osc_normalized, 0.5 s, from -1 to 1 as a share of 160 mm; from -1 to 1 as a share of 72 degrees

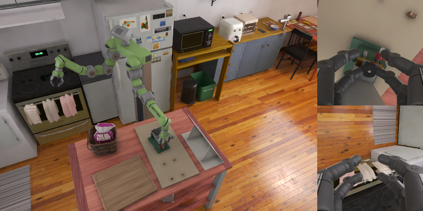R 677 -246 371, 43 -4 -90, 87 -24 43, 27, tips 18 -21 146, 18 21 147, -18 21 146, -18 -22 147. L 145 748 139, 0 0 -100, 97 24 0, 33, tips 18 25 147, 18 -25 147, -18 -18 146, -18 17 146. Base. Camera 868 1636 1666, -43 -58 -69, -81 59 1

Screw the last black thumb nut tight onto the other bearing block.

[0.000, 0.000, 0.000, 0.000, 0.000, 0.000, 0.58, 0.000, 0.000, 0.000, 0.000, 0.000, 0.000, 0.000, 0.000, 0.000, 0.000, 0.000, 0.000, 0.053, -0.003, 0.002, 0.001, -0.001, -0.368, 0.47, 0.000, 0.000, 0.000, 0.000, 0.000, 0.000, 0.000, 0.000, 0.000, 0.000, 0.000, 0.000, 0.000, 0.000, 0.000]
